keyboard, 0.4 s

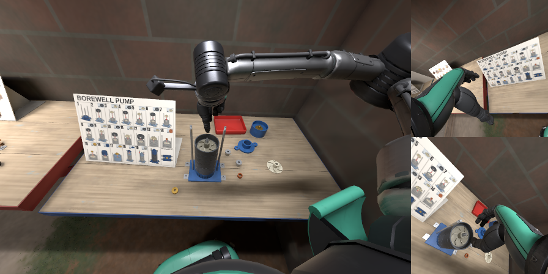R 17 279 328, 11 99 0, 0 0 100, 36, tips 15 21 124, 24 72 125, 6 72 126, -10 40 66, -22 39 59. L -360 99 185, 0 100 0, 34 0 -94, 96, tips 15 12 123, 21 -106 124, 4 -106 125, -13 -107 122, -28 -104 102. Base. Head -20 40. Camera 1308, 3 72 69, 100 -4 0

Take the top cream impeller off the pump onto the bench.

R> a1 f63
